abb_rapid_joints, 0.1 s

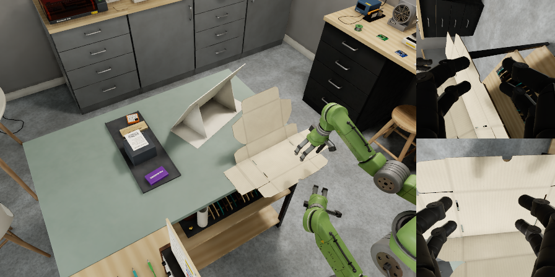R joints -12 17 55 48 61 -143 -20, 606 -63 980, 14 11 -98, -3 99 10, 84, tips 19 -50 147, 18 50 147, -18 50 147, -18 -50 147. L joints 0 -44 48 106 70 -90 -24, 431 29 925, 47 -67 -58, -37 45 -82, 40, tips 19 28 147, 18 -28 147, -18 -28 147, -18 28 147. Torso joints 703. Base. Camera 69 789 2075, 57 -35 -75, -51 -86 1
T_ROB_R: MoveAbsJ [-12.4,16.5,55.0,48.3,61.1,-143.4,-20.4], vmax, fine, tool0;
T_ROB_R: g_MoveTo 83.6;
T_ROB_R: Set_thumb [18.6,-49.8,146.6];
T_ROB_R: Set_index [18.4,49.8,147.0];
T_ROB_R: Set_middle [-18.4,49.6,146.8];
T_ROB_R: Set_ring [-18.4,-49.9,146.8];
T_ROB_L: MoveAbsJ [-0.2,-43.7,47.7,105.7,70.2,-90.0,-23.5], vmax, fine, tool0;
T_ROB_L: g_MoveTo 40.3;
T_ROB_L: Set_thumb [18.5,28.1,146.5];
T_ROB_L: Set_index [18.4,-28.2,146.9];
T_ROB_L: Set_middle [-18.4,-28.1,146.6];
T_ROB_L: Set_ring [-18.4,28.0,146.7];
Set_torso [702.5];
Set_base [0.0,0.0,0.0];

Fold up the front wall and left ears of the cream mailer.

T_ROB_R: MoveAbsJ [-12.3,17.6,53.7,47.9,60.5,-142.7,-21.1], vmax, fine, tool0;
T_ROB_R: g_MoveTo 84.3;
T_ROB_R: Set_thumb [18.5,-50.3,146.5];
T_ROB_R: Set_index [18.4,50.1,147.0];
T_ROB_R: Set_middle [-18.4,50.5,146.6];
T_ROB_R: Set_ring [-18.4,-50.2,146.8];
T_ROB_L: MoveAbsJ [-0.2,-42.9,47.8,104.8,70.2,-90.3,-23.2], vmax, fine, tool0;
T_ROB_L: g_MoveTo 40.4;
T_ROB_L: Set_thumb [18.5,28.2,146.5];
T_ROB_L: Set_index [18.4,-28.3,146.8];
T_ROB_L: Set_middle [-18.4,-28.2,146.6];
T_ROB_L: Set_ring [-18.4,28.3,146.6];
Set_base [13.0,0.0,0.0];
